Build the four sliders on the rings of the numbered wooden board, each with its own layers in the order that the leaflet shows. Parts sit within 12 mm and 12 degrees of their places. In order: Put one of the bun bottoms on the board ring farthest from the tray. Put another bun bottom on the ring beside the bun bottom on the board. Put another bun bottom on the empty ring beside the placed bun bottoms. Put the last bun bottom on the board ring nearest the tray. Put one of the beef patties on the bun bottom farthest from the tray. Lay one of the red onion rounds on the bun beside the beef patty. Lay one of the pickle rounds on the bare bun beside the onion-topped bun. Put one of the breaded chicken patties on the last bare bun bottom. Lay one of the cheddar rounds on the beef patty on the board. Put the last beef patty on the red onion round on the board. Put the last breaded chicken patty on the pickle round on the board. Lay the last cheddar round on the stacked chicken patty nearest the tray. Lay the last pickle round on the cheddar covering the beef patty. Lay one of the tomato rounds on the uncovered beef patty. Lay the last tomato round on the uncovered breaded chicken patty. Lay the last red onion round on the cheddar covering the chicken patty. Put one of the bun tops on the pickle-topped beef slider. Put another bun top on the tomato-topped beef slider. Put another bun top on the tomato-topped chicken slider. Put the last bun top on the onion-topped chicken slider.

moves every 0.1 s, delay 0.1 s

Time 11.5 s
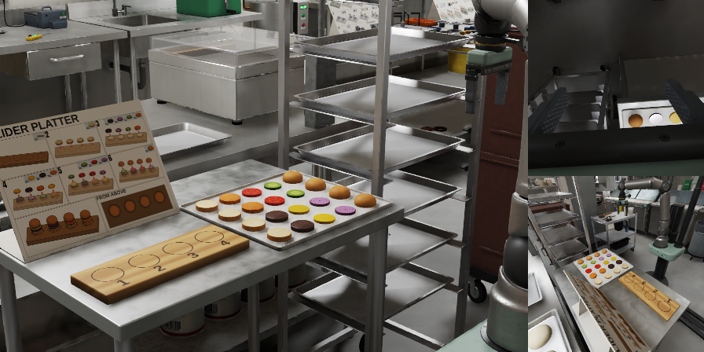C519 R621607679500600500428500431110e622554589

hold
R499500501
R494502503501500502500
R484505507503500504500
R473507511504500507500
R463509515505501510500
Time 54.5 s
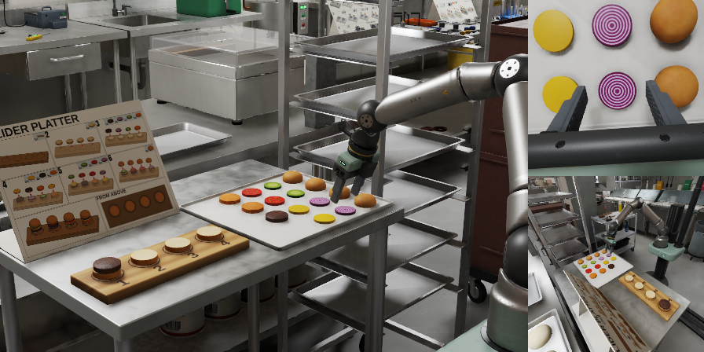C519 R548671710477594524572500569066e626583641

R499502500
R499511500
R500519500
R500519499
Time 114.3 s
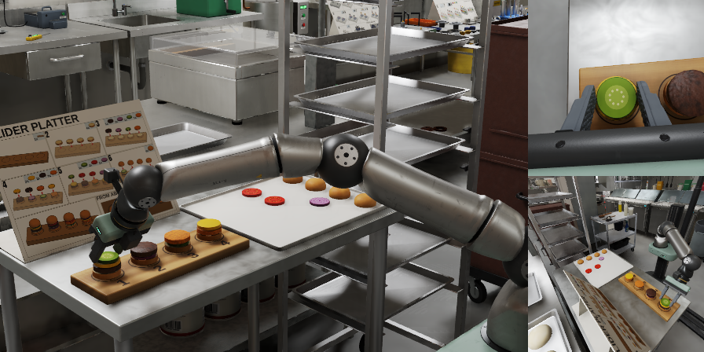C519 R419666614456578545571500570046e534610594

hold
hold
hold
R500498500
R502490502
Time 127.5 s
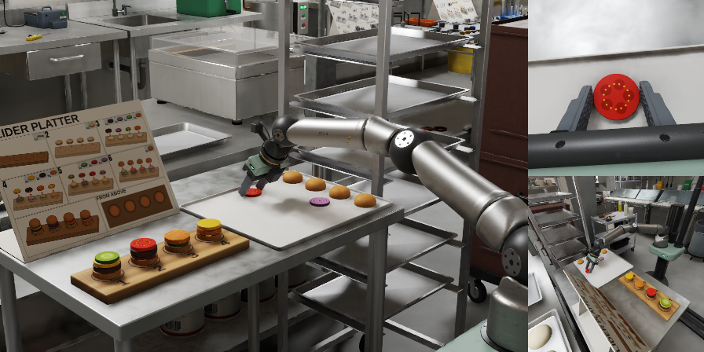C519 R489679742460582541572500569052e578624655

hold
R500492500
R500479500
R500478500
R500489500
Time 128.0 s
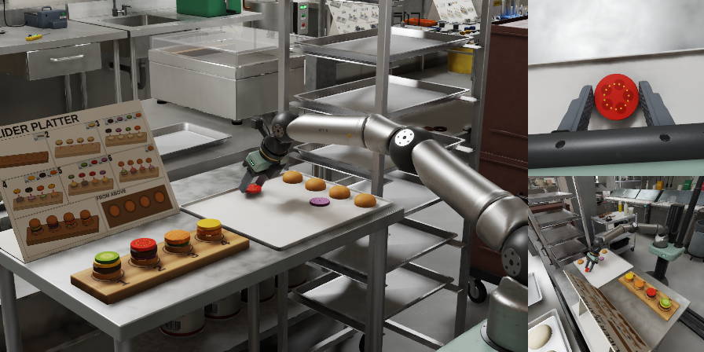C519 R489674742460582541572500569051e577623655

hold
hold
R496498490
R491497479
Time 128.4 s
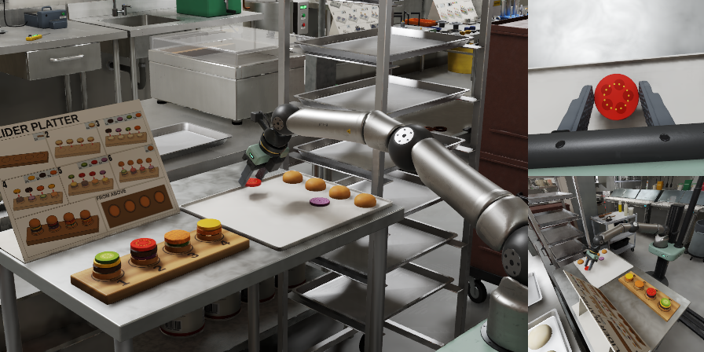C519 R489671742460582541572500569051e577622654

R488495468
R484495461e503469487
R482494455
R481494452
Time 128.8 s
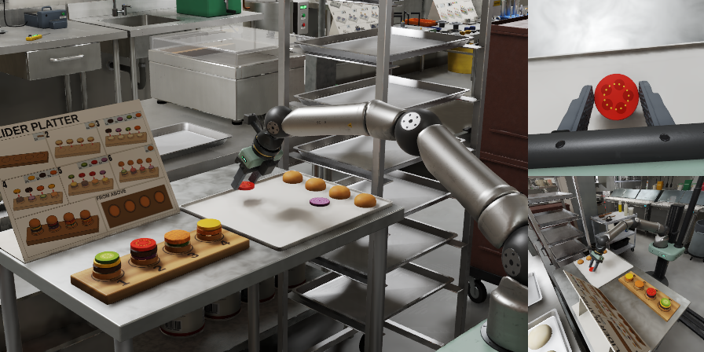C519 R484670729460582542572500569051e579611651

R482494452
R481493451500499499500
R480494451
R481494452
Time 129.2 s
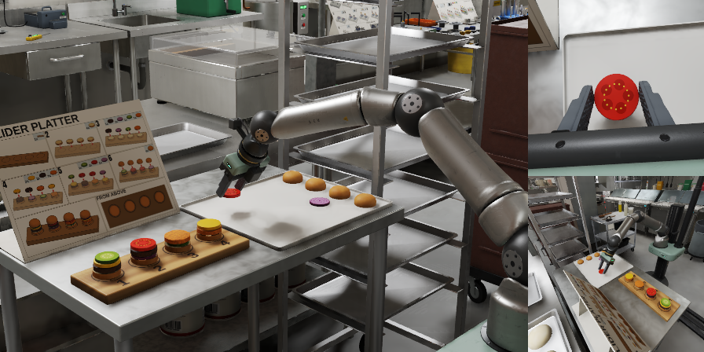C519 R476667708460582542572500569051e577599643

R481494452
R481493451
R481493451499499500500
R481494452
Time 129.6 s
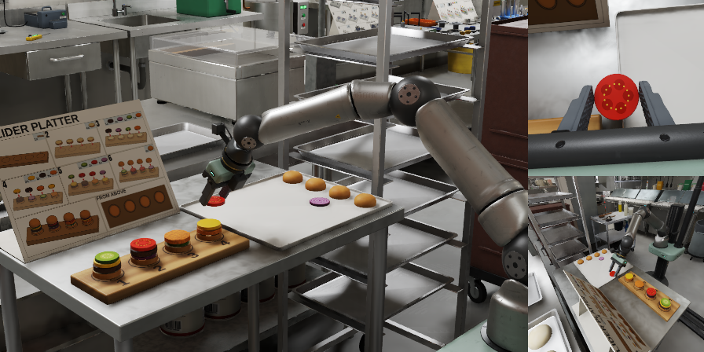C519 R467664687460582542572499570051e572591633

R481494452
R480493451
R481494452
R482496454
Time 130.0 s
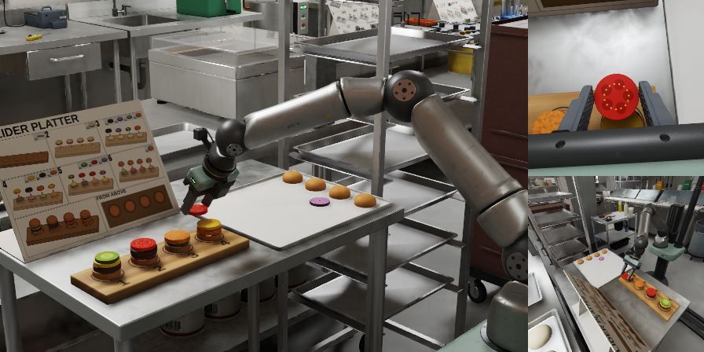C519 R458661665460582541571500570051e567587624

R484503459
R488510469
R493514483
R497512493
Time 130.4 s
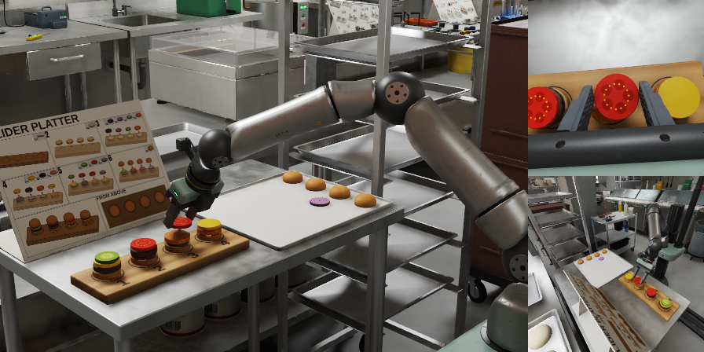C519 R452662647460582541571500570051e561587616

R499507498
hold
hold
R500500501500500500516
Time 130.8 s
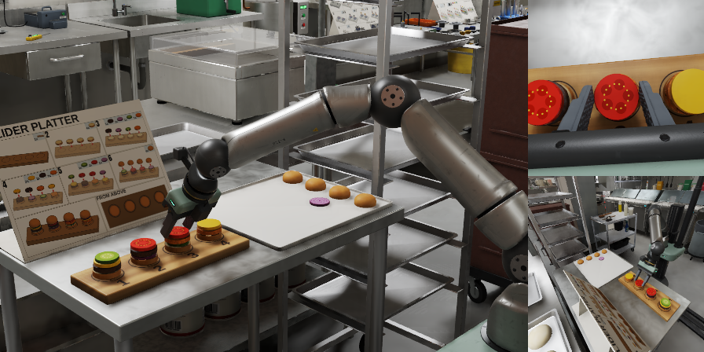C519 R451666646460582541571500570051e560588616

hold
hold
hold
R501499500
R502490501
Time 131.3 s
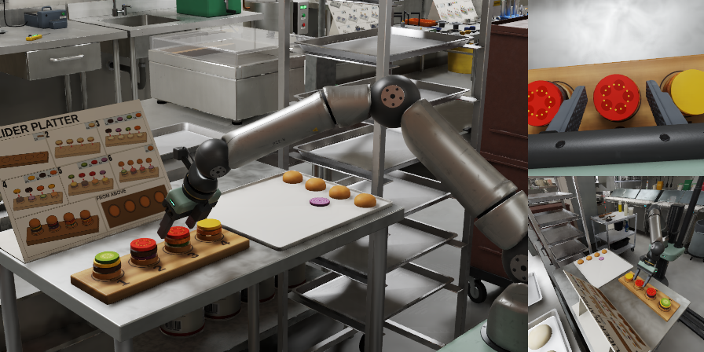C519 R451666646460582541571500570067e560588616

R504480504
R512477512
R523481522499500499500
R531491531498500498500
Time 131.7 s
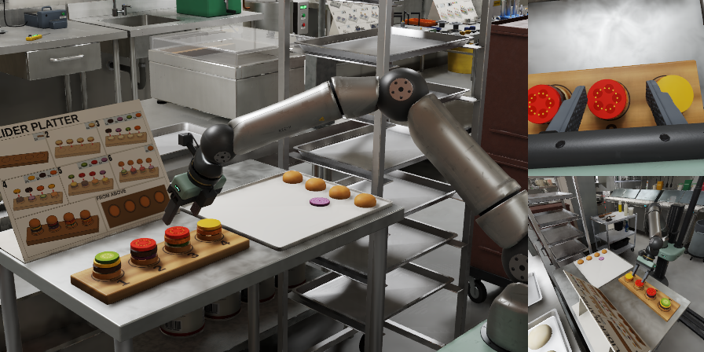C519 R455658650460582541571500570067e563584616

R535501534498500498500
R536507535498500498500
R537507535498500497500
R537507536497500497500
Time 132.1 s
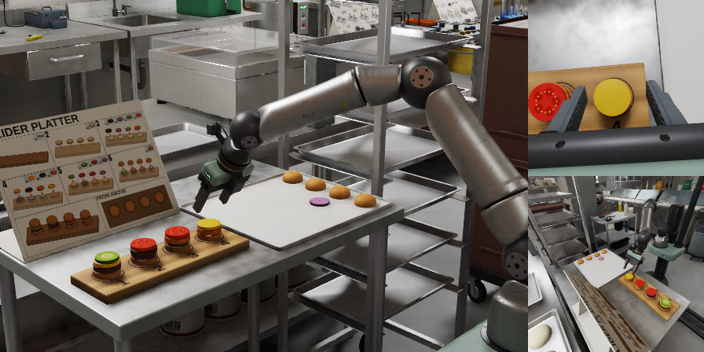C519 R470658664463585538571500570067e575580623

R537506536497500497500
R537507536497500497500
R536507535497501497500
R537507536497501497500
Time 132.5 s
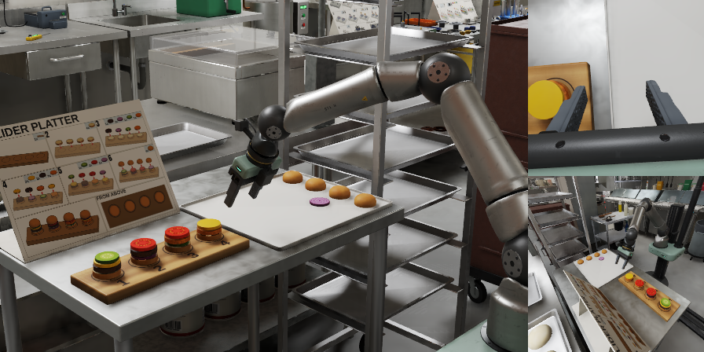C519 R487661680467588534571500570067e586580630

R537507536497500497500
R537507536497500497500
R537506535497500497500
R536506535497500497500
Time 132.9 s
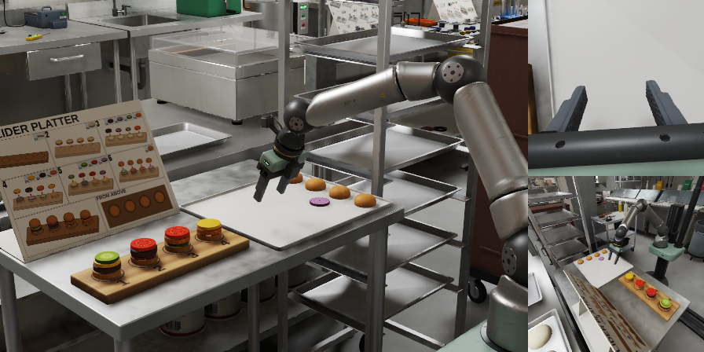C519 R503664696471591531572500570067e596582637

R537507536497501497500
R537507536497501498500
R536507535498500498500
R534507533498500498500
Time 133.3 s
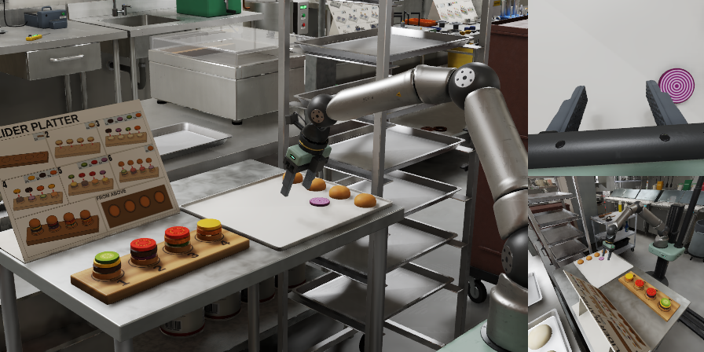C519 R520667712474593526572500569067e604587644

R531506530
R525507523499500499500e508508507
R516508515e503506505
R507505508e502504503
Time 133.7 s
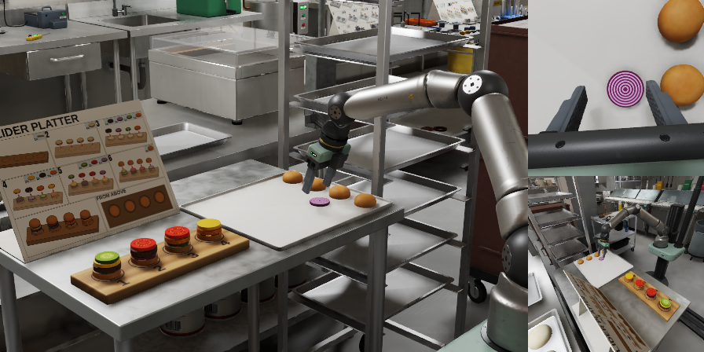C519 R532670723476594524572500570067e610592649

Re501501501
hold
hold
R500511500
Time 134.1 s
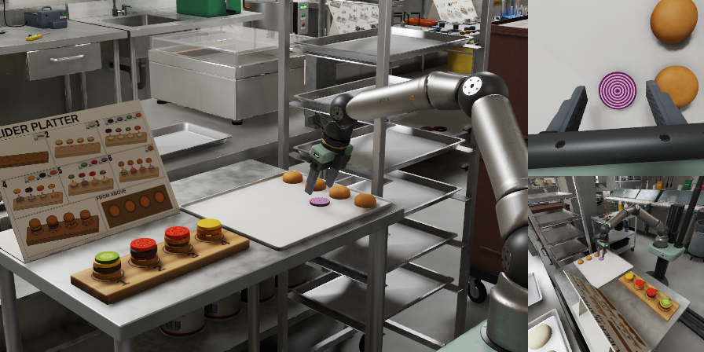C519 R533671725476594524572500570067e611593650

R500521500
R499521500
R500514499
R500507499
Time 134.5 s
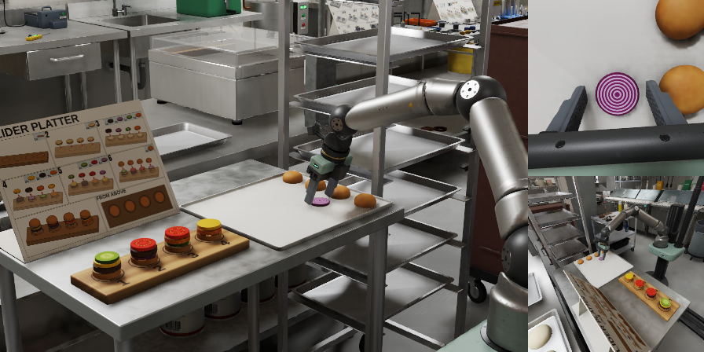C519 R533678725476594524572500570067e611596652

hold
hold
R500500501500500500483
hold
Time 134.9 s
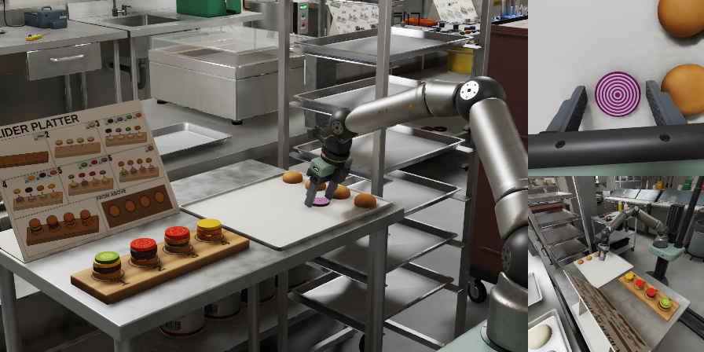C519 R533679725476594525572500570065e610596652

R500500500
hold
R500497500
R500486500500500500497
R500476500500500500496
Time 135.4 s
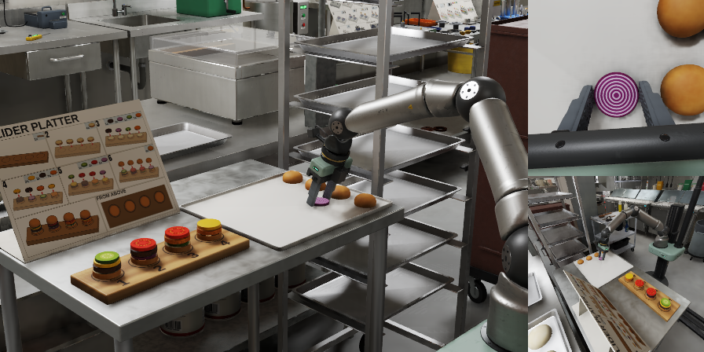C519 R533679725476594524572500570051e610596652

R500482500500500500509
R500495500500500500490
hold
hold
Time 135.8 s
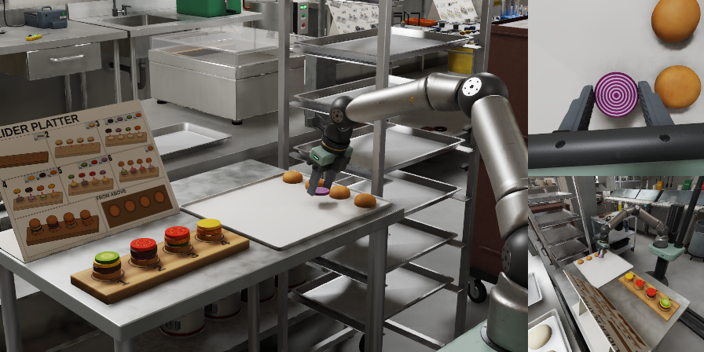C519 R533672725476594525572500570050e611594650

hold
hold
hold
R493499493
R484497484
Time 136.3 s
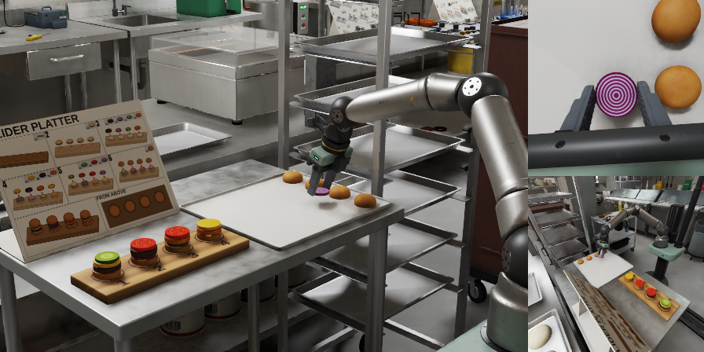C519 R533672724476594525572500570047e611594650

R475496476
R471495472
R467495468
R464494465
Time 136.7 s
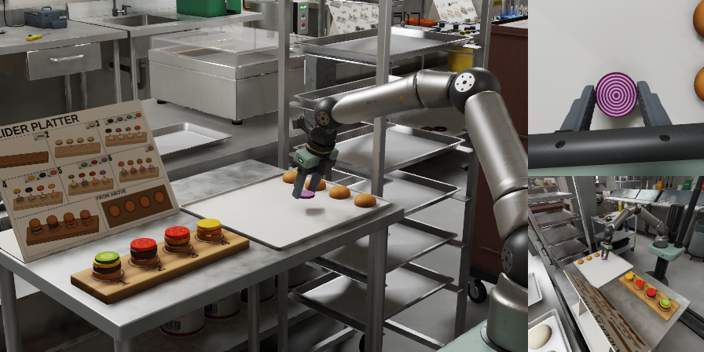C519 R521670713476594525572500570047e606590647

R463494464
R463494464
R464494465
R464494465
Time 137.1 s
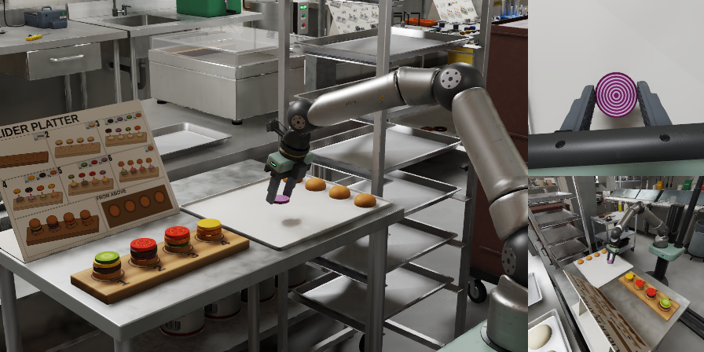C519 R505668698476594525572500570047e596587642

R464494465
R463493465500499500500
R464494466
R464495465
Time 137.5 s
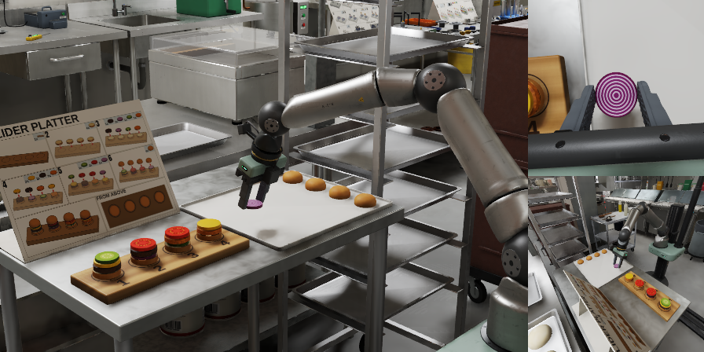C519 R489665682476594524571500570047e586586637

R464494465
R464495465
R469499469
R474504475
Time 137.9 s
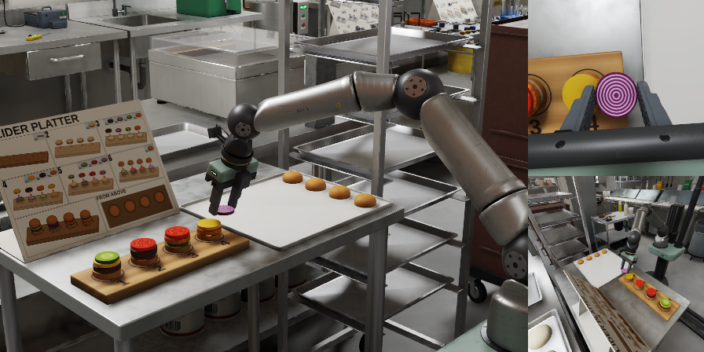C519 R473663667476594524571500570047e574588631

R485508486
R494510494
R498506498
hold
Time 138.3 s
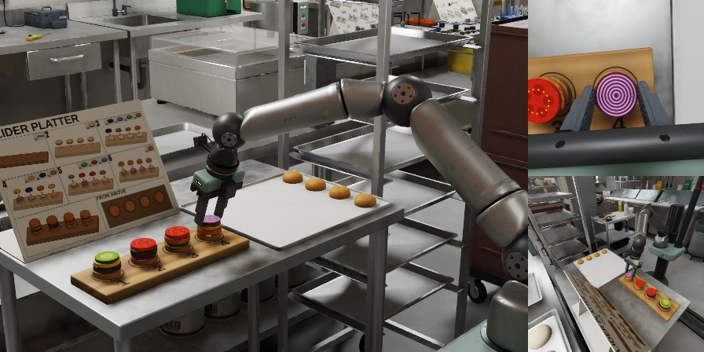C519 R467666661476594524571500570047e568591629

hold
hold
R500500501500500500519
hold
hold
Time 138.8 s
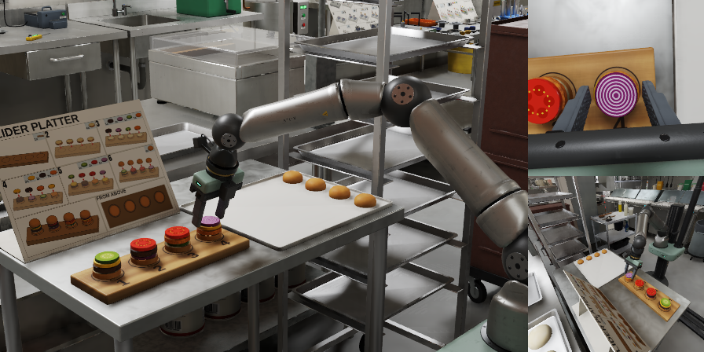C519 R467666661476594524571500570066e568591629

hold
R502494500
R504485501
R513481505
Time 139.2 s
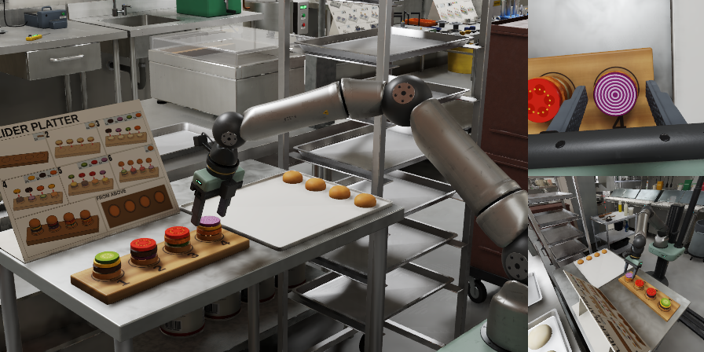C519 R468664661476594525571500570066e568590629

R527485512501500501500
R538491517
R543497520501500501500
R545503522501500501500
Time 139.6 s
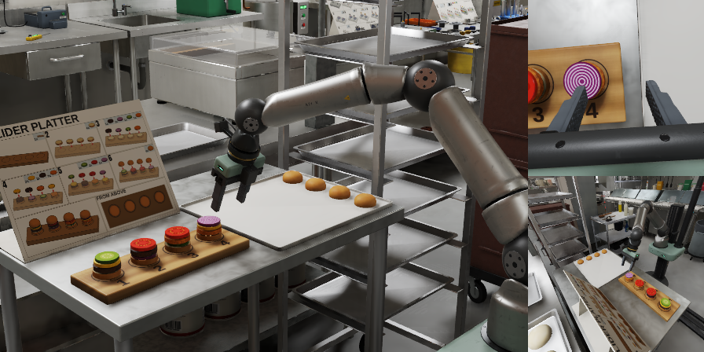C519 R480659667475593526571500570066e578583629

R546504523502500502500
R544503523502501502500
R544503524502500502500
R544504526502500502500
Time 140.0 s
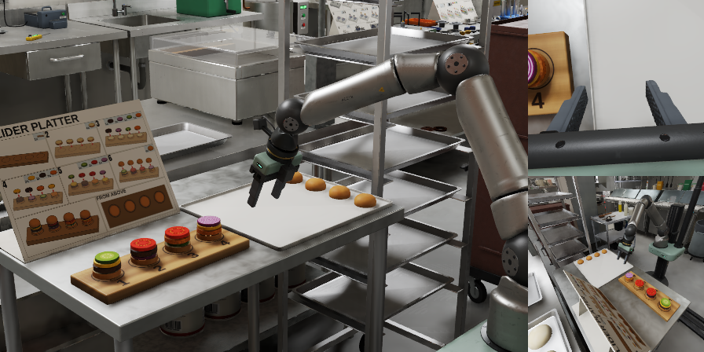C519 R500660677472592529572500570066e594576629

R544504527502500502500
R542504527502500502500
R542504528502501502500
R542504528502501502500
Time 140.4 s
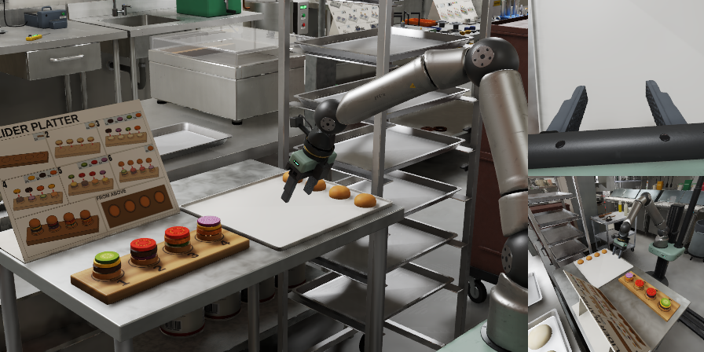C519 R520662689469590532572500570066e608572629

R541503529502500502500
R541503530502500502500
R540504532502500502500
R539504532502500502500e524507507
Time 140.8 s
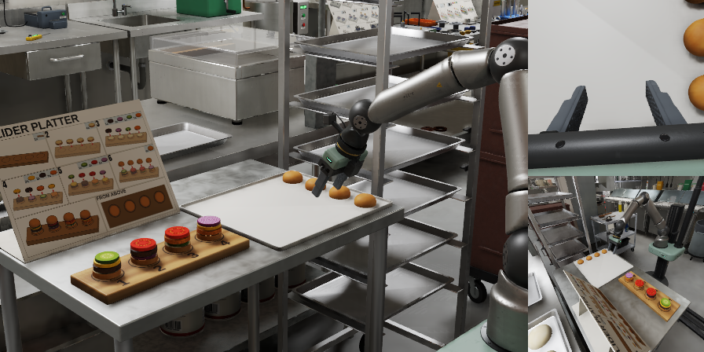C519 R538663702466587535572500569066e620573631

R538504533502500502500e524508507
R537504532502501501500e525512510
R534505531502501501500e524514511
R526508524501500501500e518513511
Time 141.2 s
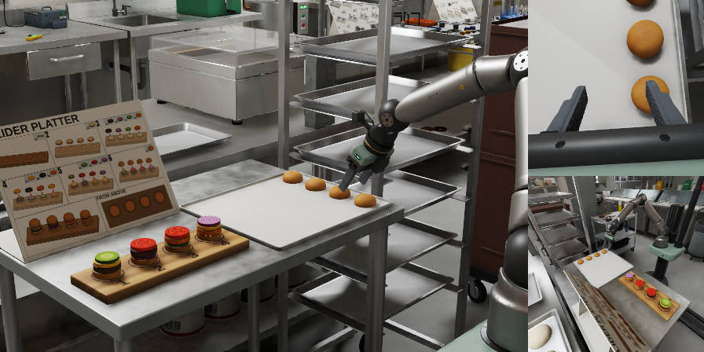C519 R555665717464585538572500569066e632577634

R517512516
R509511509
R504505504
hold
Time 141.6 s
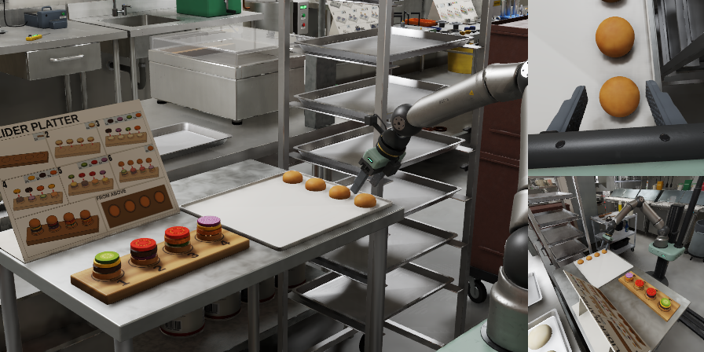C519 R561669723463585538572500569066e637582639

hold
R500512500
R500523501
R499522501
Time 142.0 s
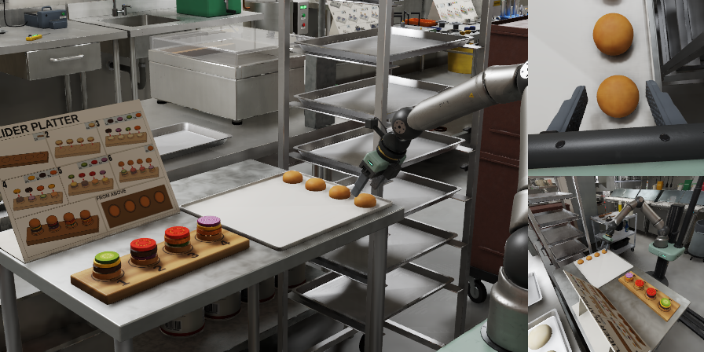C519 R561673723464585538572500569066e637583639

R499514500
R501508499
hold
R500500500
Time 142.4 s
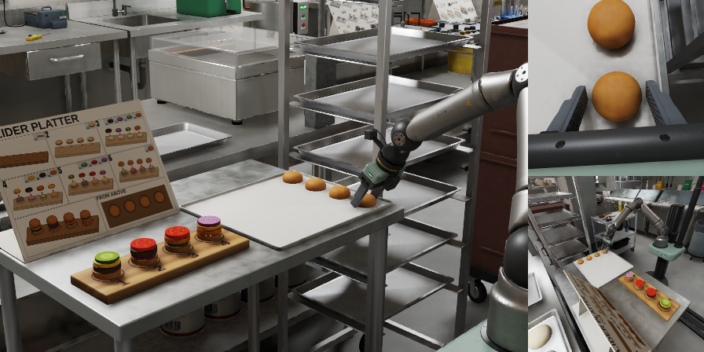C519 R561679723463585538572500569066e636585642

hold
R500500500500500500486
hold
hold
hold
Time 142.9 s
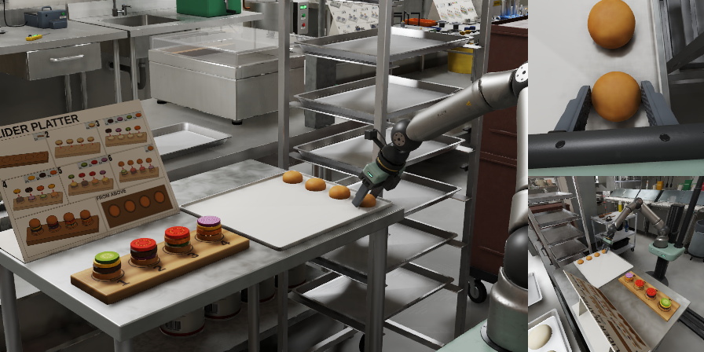C519 R561679723463585538572500569055e636585642

R500497500
R500486500
R500477500
R500483500
